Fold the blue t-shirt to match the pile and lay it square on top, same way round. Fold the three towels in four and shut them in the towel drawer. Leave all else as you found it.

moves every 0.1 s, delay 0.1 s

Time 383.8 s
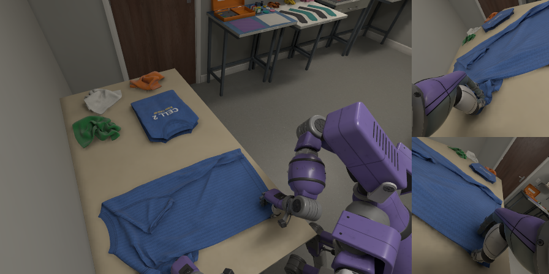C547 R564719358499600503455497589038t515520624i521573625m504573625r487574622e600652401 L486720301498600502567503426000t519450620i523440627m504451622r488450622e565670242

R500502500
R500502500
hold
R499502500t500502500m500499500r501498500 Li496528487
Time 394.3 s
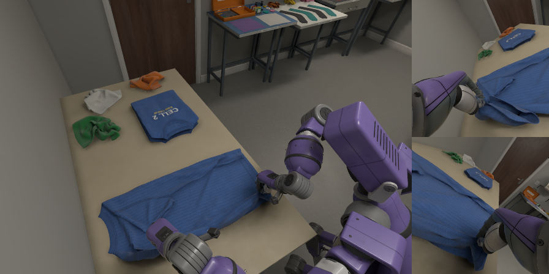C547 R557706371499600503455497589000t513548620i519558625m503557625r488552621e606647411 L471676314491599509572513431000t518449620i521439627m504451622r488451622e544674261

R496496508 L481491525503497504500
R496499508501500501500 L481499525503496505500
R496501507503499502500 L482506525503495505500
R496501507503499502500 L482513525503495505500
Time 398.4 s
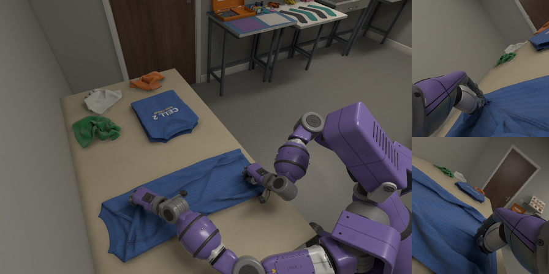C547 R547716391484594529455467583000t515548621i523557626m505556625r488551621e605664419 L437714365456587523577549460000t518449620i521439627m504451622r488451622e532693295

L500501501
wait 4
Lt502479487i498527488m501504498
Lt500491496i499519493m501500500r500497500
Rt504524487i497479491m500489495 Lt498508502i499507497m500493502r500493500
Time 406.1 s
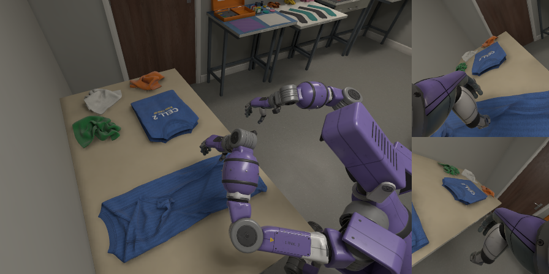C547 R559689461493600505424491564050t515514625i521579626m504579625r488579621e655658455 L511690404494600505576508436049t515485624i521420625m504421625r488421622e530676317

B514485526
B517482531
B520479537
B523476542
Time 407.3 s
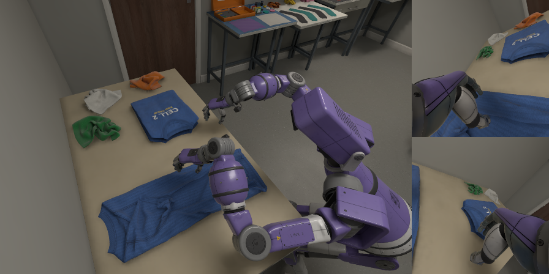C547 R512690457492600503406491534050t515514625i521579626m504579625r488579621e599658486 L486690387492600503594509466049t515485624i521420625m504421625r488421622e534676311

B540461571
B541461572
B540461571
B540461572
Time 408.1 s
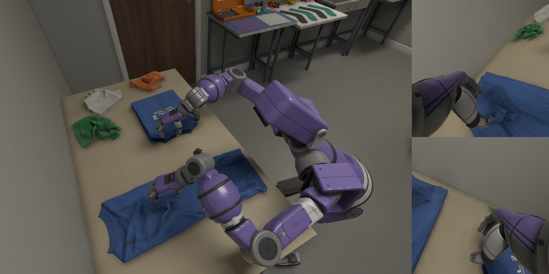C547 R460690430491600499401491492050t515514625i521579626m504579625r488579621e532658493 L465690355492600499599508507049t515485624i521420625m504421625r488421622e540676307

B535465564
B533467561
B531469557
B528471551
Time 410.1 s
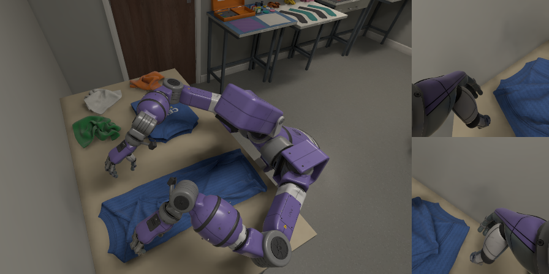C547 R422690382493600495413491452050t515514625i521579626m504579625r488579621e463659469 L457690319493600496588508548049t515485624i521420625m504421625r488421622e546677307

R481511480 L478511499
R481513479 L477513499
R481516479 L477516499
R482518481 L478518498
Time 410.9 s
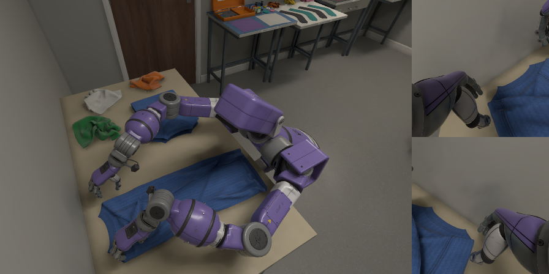C547 R409701368493600496413492452049t515515625i521579626m504579625r488579621e462665450 L441701318493600496588508548049t515485624i521421625m504421625r488421622e534681315

R491520492502501498500t500501500i500499500 L489520497501500498500t500499500m500501500
R494515495502501498500 L493515498501500498500t500496500i500503500m500502500
R497511496501500498500 L496511498501500498500t500502500i500500501m500501500
L498506499i500499500
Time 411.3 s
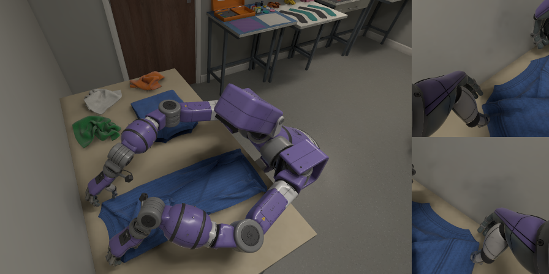C547 R404710363497600499412497452047t515516625i521578626m504578625r488579621e463669442 L435710316497600498588504548045t515483624i521423625m504422625r488421622e530683318

Li500499500m500499500
R500500500
hold
hold
hold
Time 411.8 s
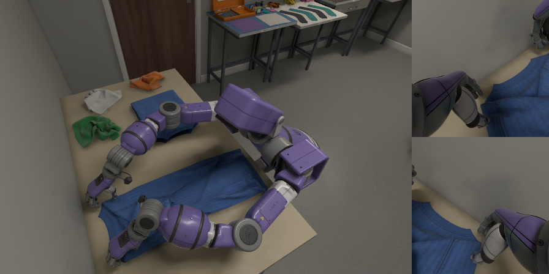C547 R404712363498600499412497452047t515516625i521578626m504578625r488579621e463670441 L435712316498600498588503548047t515484624i521422625m504422625r488421622e530683319

R499501500 L500501499
R499503500 L499503499
R499506500 L499506499
R499508500 L499508500e501501499
R499510500 L499511499e501502499
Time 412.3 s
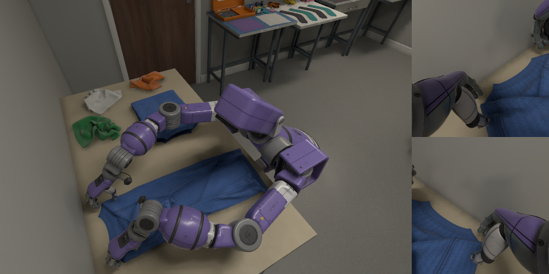C547 R404713363498600499412497452047t515516625i521578626m504578625r488579621e463670441 L434713316498600498588503548047t515484624i521422625m504422625r488421622e530684319

R498512500 L499512499
R498511500 L499511499
R499510500 L499509499
R499507500 L499507499
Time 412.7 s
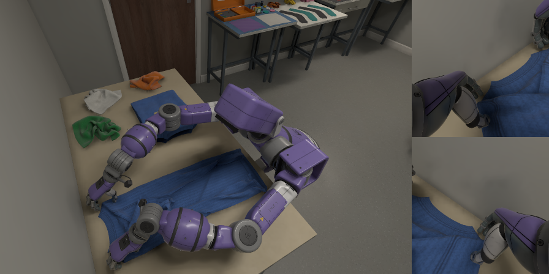C547 R403718363498600499412497452047t515516625i521578626m504578625r488579621e463672441 L434718316498600499588503548047t515484624i521422625m504422625r488421622e530685319

R499505500 L499505499
L499504499
R500503499t500500499 Lt501498501
hold
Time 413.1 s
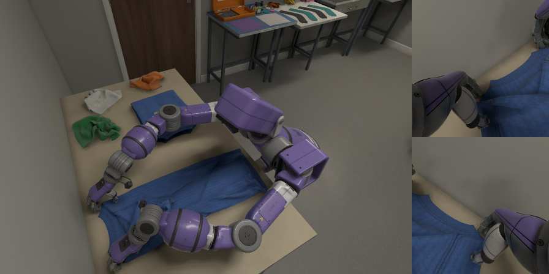C547 R403719363498600499412497452047t515516625i521578626m504578625r488579621e463673441 L434719315498600499588503548048t515485624i521422625m504422625r488421622e530686319

hold
Rt500501500 Lt501497500
hold
Rt500503501i500498500m500497500r500497500 Lt501496500i500502500m500502500r500503500
R500502500t501507500i499495499m500498500r500493500 L500504500t501494499i500503500m500501500r500506500
R501502501t502521497i499488498m500494499 L501504500t501485498i500508499m500504499
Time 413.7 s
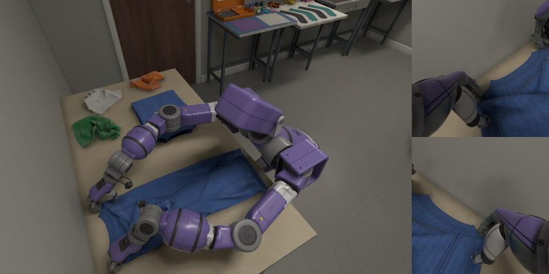C547 R403719363498600499412497452047t515516624i521577626m504578625r488578621e463673441 L434719315498600499588502548047t515485625i521423625m504422625r488422622e530686319

Rt503534490i499481495m500490497r500495500 L501504500t500495500i500503500m500504500r500502500
R501502501t503536486i500479494m500487496r500496500 L501503500t501492499i500505499m500503500r500504500
Rt502522491m500490498r500494500 L501503500t500502501i500500501m500500501r500502500
R502500501t500504499i500494499m500495500r500493500 L502503501t500498501i500503501m500504501r500504500
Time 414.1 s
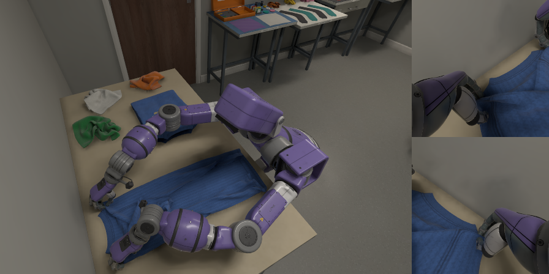C547 R403720363498600499412497452001t517547617i521560622m504565622r488570621e462673442 L434719316498600499588503548033t515476624i521429625m504427625r488429622e530686319

Rt500499502i500495500m500498501r500493500 L502503501r500502500
R502500500t499496503i500496500m500499501r500494500 Lt500497501i500505500m500506500r500504500
Rt500494503i500498500m500499501r500496500 L502504500t501492498i500507498m500504498r500506500
R501501501t500495503i500499501m500499501r500496500 L502504500t503477492i499515495m500508497r500507500
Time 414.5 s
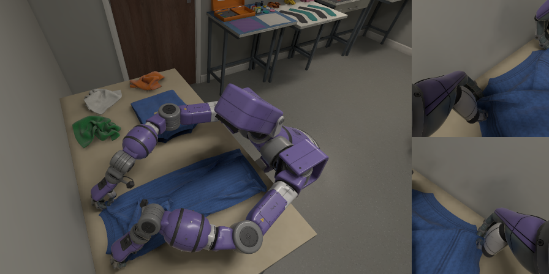C547 R404720363498600499412497452001t516544619i521558623m504562623r488561621e462673442 L435719316498600498588503548026t514474625i521433626m504432626r488433622e531687318

R501501501t500495503 L502504500t505465485i499521493m500511496
R502500501t500498501i500499500m500499500r500498500 L502502500t504470486i499517494
R502500501t501507498i499494498m500496499r500498500 L502500501t503478490i500514495m500507498r500502500
R502501501t501513495i499491497m500494499 L502501501t503479489i500516494m501507498r500503500
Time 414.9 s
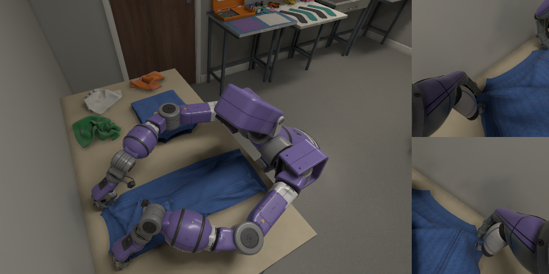C547 R405720364498600499412497452004t516540622i521557624m504561624r488558621e462673443 L436720316498600498588503548001t516456619i520442623m504439623r488439622e532687318

R501501501t503522489i499486494m501492497 L502501501t503478488i499518493m501508497r500504500
R501500501t503525486i499483493m501492497r500498500 L502501501t502477488i498519492m501509497r500504500
R502500501t504526486m500493497 L502501501m500509497
R502500501i500482492m500493497r500498500 Li498520492m500509497r500502500
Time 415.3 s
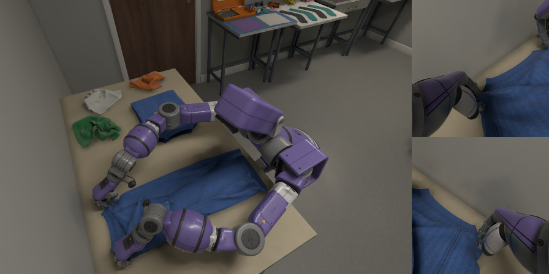C547 R405720364498600499412497452000t515544621i519556624m505556623r488556621e462673444 L436720317497600498588503548000t517455620i522442624m505440624r488443622e532687317

Rt505526486i502481492m500492497r500498500 L501501501t502476487i497521491m500510496r500502500
R501501501t506527485i503480491r500498500 L502501501i499522491
Rm501492497
Ri503479492m501492497r500499500 Lm501510496r500501500
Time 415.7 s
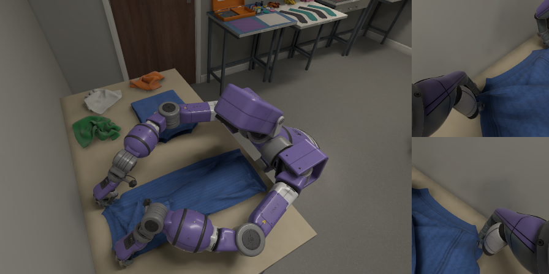C547 R406720365498600499412497452000t513544621i516556624m504556623r488553622e462673445 L437720317498600498588503548000t517455620i522442625m504441624r488445622e533688317

Rr500499500 Lt502475486r500502500
Rt506528484i501479490m500491496r500499500 Lm500510496
Rt504527485i496479490m500491496r500498500 Lm500510496
Li493521491
Lm501510496
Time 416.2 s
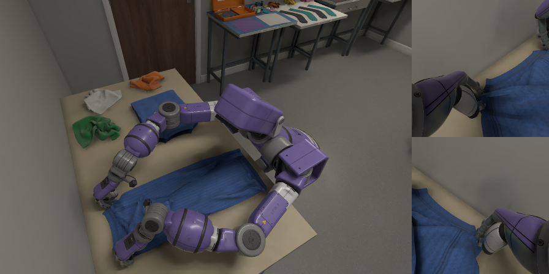C547 R406720365498600499412497452000t516547620i524554625m503554623r488552622e462673445 L437720317498600498588503548000t519454620i527443625m504442624r488447622e533688317

Rr500499500 Lt502474486i494522490r500501500
Rt505527484i496478489m502491496 Li497524489m501510495
Rr500499500 Lm501511495
Lt504474485r500501500
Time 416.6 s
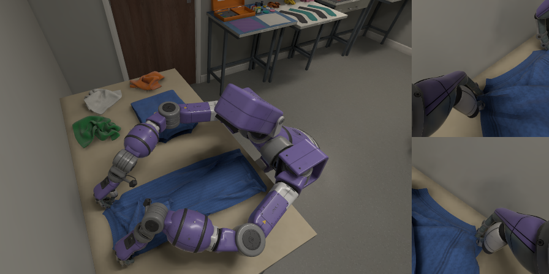C547 R406720365498600499412497452000t515547621i523555625m503554624r488550622e462673445 L437720317498600498588503548000t516454621i522442626m504442625r488448622e533688317

hold
R500500500 L500501499
R500498500 L500499499t505474485
R500496500 L500496499
R501492500 L500492500
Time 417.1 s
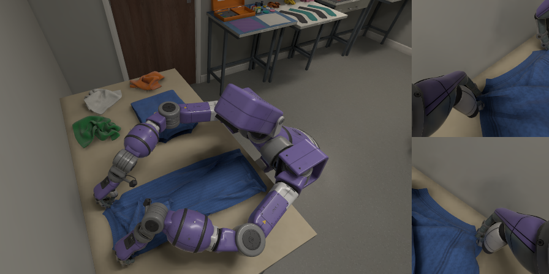C547 R406719365498600499412497452000t515547621i523555625m505554624r488550622e462673445 L437719317498600498588503548000t515454620i519441626m504442625r488449622e533688317

R501489500 L501489501
R502486501 L501486501
R503484502500500501500 L502484500500500501500
R504483502 L503483501
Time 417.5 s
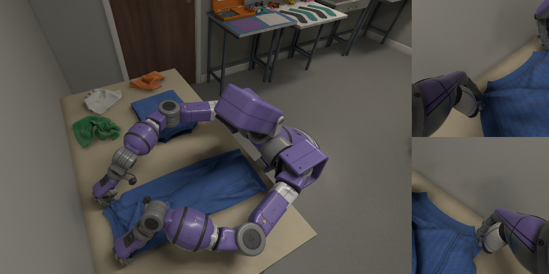C547 R407716365498600499412497452000t515547621i523555625m505554624r488550622e462671445 L437716317498600499588503548000t515454620i519441626m504442625r488449622e533686317

R505483503499501502500 L504483502499500502500
R507484504499501502500 L505484502499500502500
R508485505499500502500 L505485502499500502500
R508487504499499502500 L505487502499500502500e505493495
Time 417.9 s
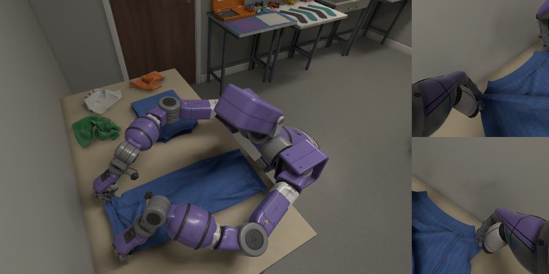C547 R409709366495600498412494453000t515547621i523555625m505554624r488550622e462668448 L439709318495600498588505548000t515454620i519441626m504442625r488449622e534684315

R506490504499500502500 L505490502
R505492503 L504493502499501501500
R504495503 L503495502
R502498501 L501497501
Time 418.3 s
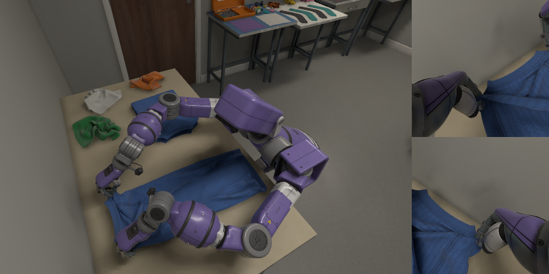C547 R411704367492600496412491453000t515547621i523555625m505554624r488550622e461666452 L441704319493600496588508547000t515454620i519441626m504442625r488449622e535681314

hold
hold
hold
hold
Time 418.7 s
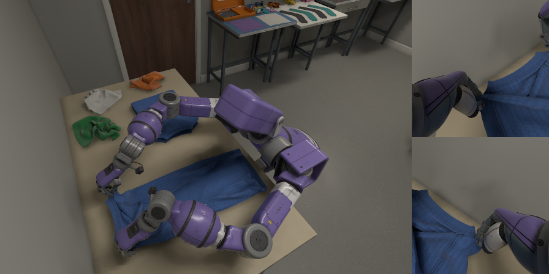C547 R412703368492600496412492453000t515547621i523555625m505554624r488550622e461665452 L441703319493600496588508547000t515454620i519441626m504442625r488449622e536681314

hold
R502497501 L501496500e502495501
R503493502 L503492501e502493500
R505487503 L505487502e502492499
R507486504500500500500 L506487502
R508479504 L507479503
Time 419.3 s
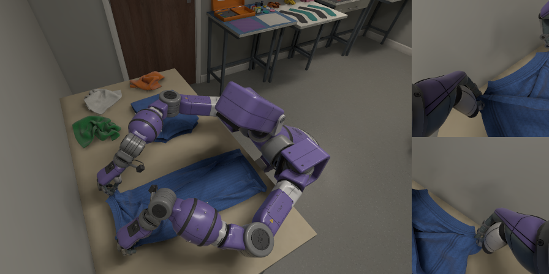C547 R413701368493600496412492453000t515547621i523555625m505554624r488550622e462663453 L442701319493600496588508547000t515454621i519441626m504442625r488449622e536679314

R510476505 L509476504
R511475506 L510475505
R512474506 L510474504
R513475506500500501500 L511475505500499501500
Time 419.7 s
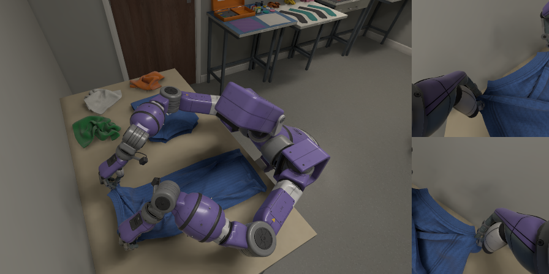C547 R417692370492600496412491453000t515547621i523555625m505554624r488550622e463659456 L445692321492600496588509547000t515454621i519441626m504442625r488449622e537675313

R513475507499500502500 L512475505499499502500
R513476507498500503500 L512475506498500503500
R513475507498500504500 L512475506498500504500e507488496
R514476507498500504500 L513476506498500504500
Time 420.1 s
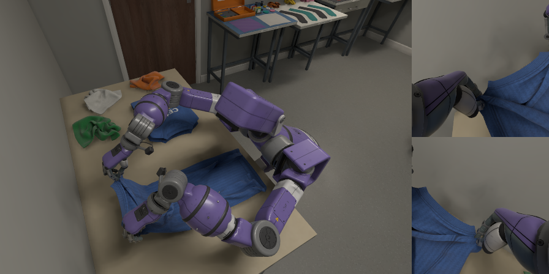C547 R422682373489599494412488453000t515547621i523555625m505554624r488550622e464654460 L450681323490599495587512547000t515454621i519441626m504442625r488449622e539671312

R514477507498500504500 L513478506498500504500
R513480507498499503500 L511480506498500503500
R510484506498499502500 L509484504498499502500
R507488504499500502500 L507488503499500502500
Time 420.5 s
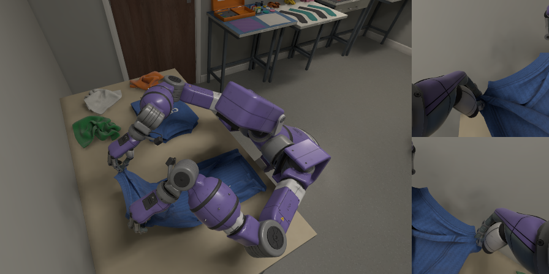C547 R428672376483598491414481453000t515547621i523555625m505554624r488550622e465650464 L455672325484598492586518547000t515454621i519441626m504442625r488449622e541668310

R506491502 L506491502499500502500
R504495501500500501500 L503495501
L501498501
hold
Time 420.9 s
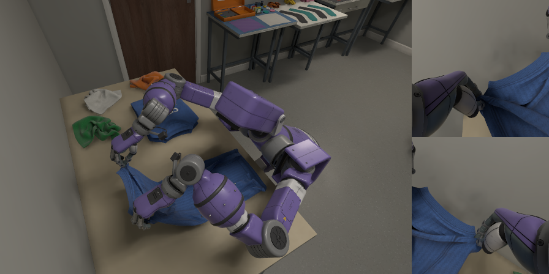C547 R430668377481598490414479453000t515547621i523555625m505554624r488550622e466649465 L457668326481598490586521547000t515454621i519441626m504442625r488449622e543666310

hold
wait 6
B499500501
B498500501
B497500500
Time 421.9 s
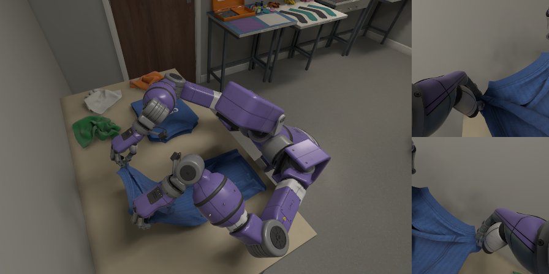C547 R430668377481598490414479453000t515547621i523555625m505554624r488550622e466649465 L457668326482598490586521547000t515454621i519441626m504442625r488449622e543666310

B496500499
B496500500
B495500500
B494500500
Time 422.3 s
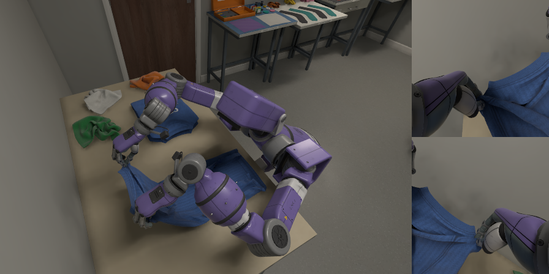C547 R431668377481598490414479453000t515547621i523555625m505554624r488550622e467649466 L458668327482598490586521547000t515454620i519441626m504442625r488449622e544666311

B493500500
B493500500
B492500500
B492500500
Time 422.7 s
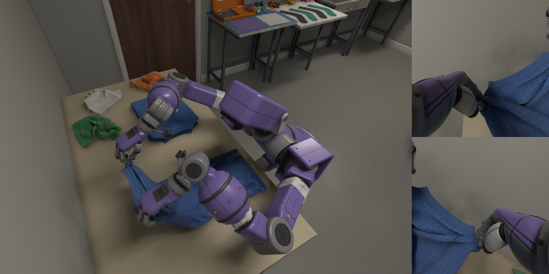C547 R434668379481598490414479453000t515547621i523555625m505554624r488550622e469649467 L461668328482598490586521547000t515454620i519441626m504442625r488449622e546666312

B491500500
B490500500
B489500500
B489501500
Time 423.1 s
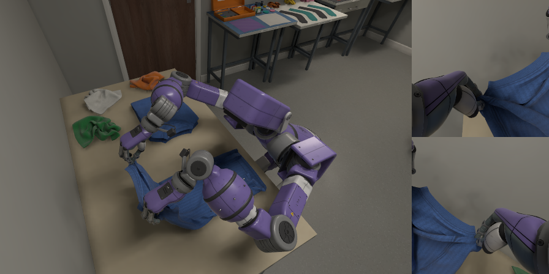C547 R437668380481598490414479453000t515547621i523555625m505554624r488550622e473649469 L464668330482598490586521547000t515454620i519441626m504442625r488449622e549666314

B489501500
B488500500
B487500500
B486500499
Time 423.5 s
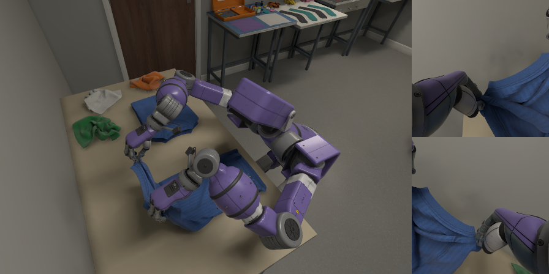C547 R441668382481598490414479453000t515547621i523555625m505554624r488550622e477649471 L468668332482598490586521547000t515454620i519441626m504442625r488449622e554666316

B486500499
B486500500
B485500500
B485501500
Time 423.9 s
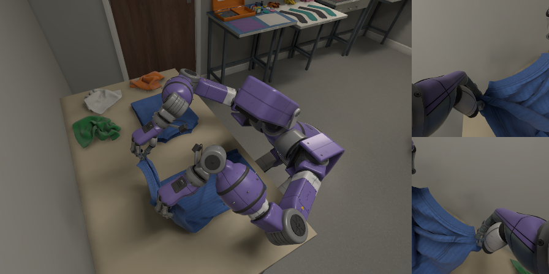C547 R446668385481598490414479453000t515547621i523555625m505554624r488550622e482649474 L473668335482598490586521547000t515454620i519441626m504442625r488449622e558666318

B484501500
B484500500
B484500500
B483500500
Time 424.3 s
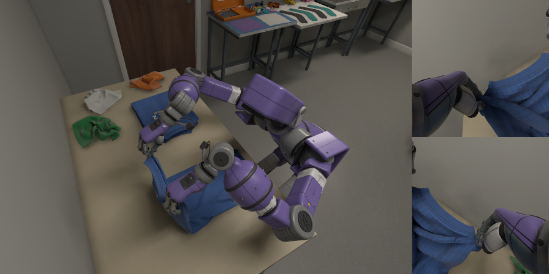C547 R451668388481598490414479453000t515547621i523555625m505554624r488550622e487649477 L478668337482598490586521547000t515454620i519441626m504442625r488449622e564666321

B482501500
B482500500
B482500499
B482500499
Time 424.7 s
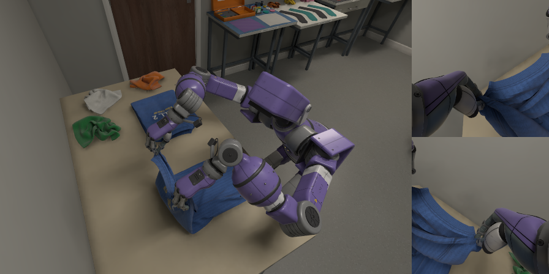C547 R458668392481598490414479453000t515547621i523555625m505554624r488550622e494649480 L485668341481598490586521547000t515454620i519441626m504442625r488449622e570666324

B482501500
B482501500
B482500500
B481500500
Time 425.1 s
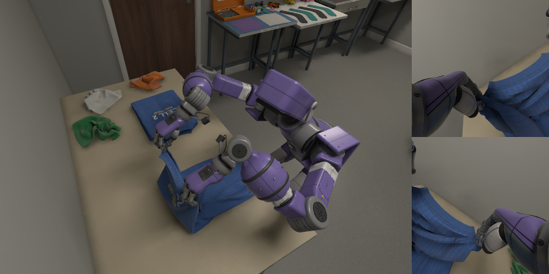C547 R464668395481598490414479454000t515547621i523555625m505554624r488550622e500649484 L492668345481598490586521547000t515454620i519441626m504442625r488449622e577666328

B481500500
B481501500
B482501500
B482500500
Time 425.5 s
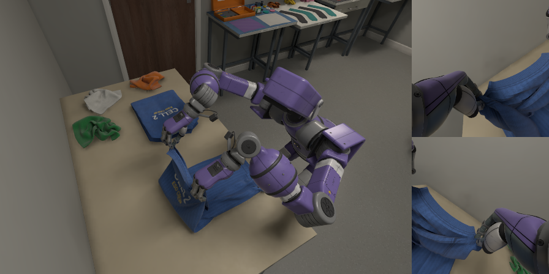C547 R471668399481598490414479454000t515547621i523555625m505554624r488550622e507649487 L498668348481598490586521547000t515454620i519441626m504442625r488449622e584666332

B481500499
B481500499
B481501500
B482500500
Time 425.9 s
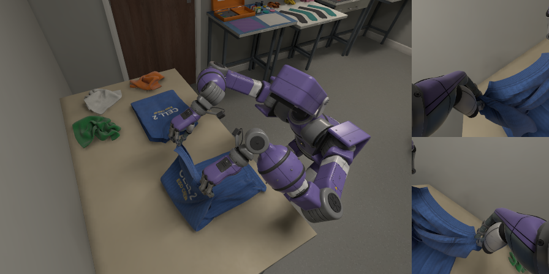C547 R478668403481598490414479454000t515547621i523555625m505554624r488550622e514649491 L505668352481598490586521546000t515454620i519441626m504442625r488449622e590666335

B482500500
B482500500
B482501500
B482501500
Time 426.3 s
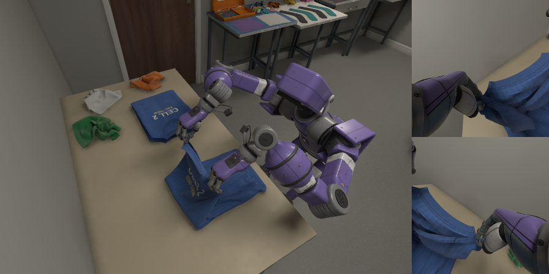C547 R484668406481598490414479454000t515547621i523555625m505554624r488550622e521649495 L511668356482598490586521546000t515454620i519441626m504442625r488449622e597666339

B483500500
B483500500
B484500499
B483501499
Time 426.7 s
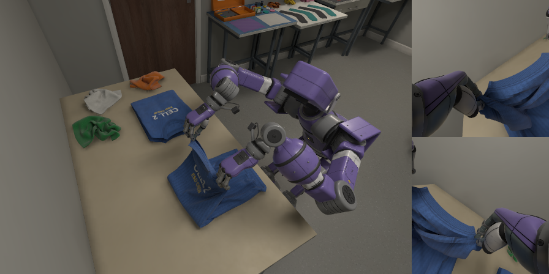C547 R491668409481598490414479454000t515547621i523555625m505554624r488550622e527649498 L518668359481598490586521546000t515454620i519441626m504442625r488449622e603666342

B484500500
B484500500
B485500500
B485501500
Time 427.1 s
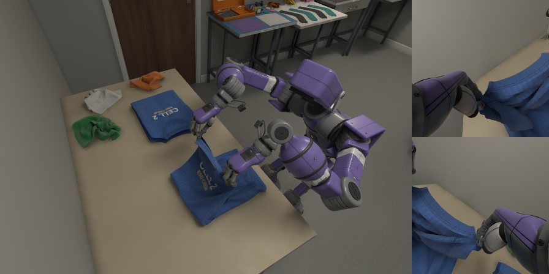C547 R496668412481598490414479454000t515547621i523555625m505554624r488550622e533649501 L523668361481598490586521546000t515454620i519441626m504442625r488449622e609666345

B486501500
B486500500
B487500500
B487500500
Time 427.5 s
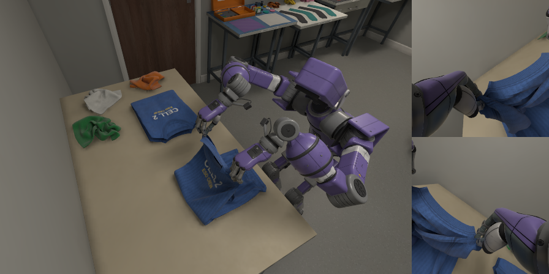C547 R502668415481598490414479454000t515547621i523555625m505554624r488550622e538649504 L529668364481598490586521546000t515454620i519441626m504442625r488449622e614666348

B488500500
B488500500
B489500500
B490500499
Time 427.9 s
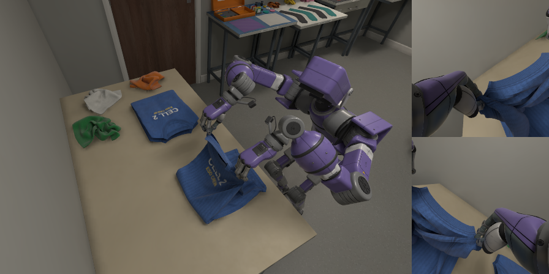C547 R507668418481598490414479454000t515547621i523555625m505554624r488550622e543649506 L533668367481598490586521546000t515454620i519441626m504442625r488449622e619666350

B490500499
B491501500
B491501500
B492500500
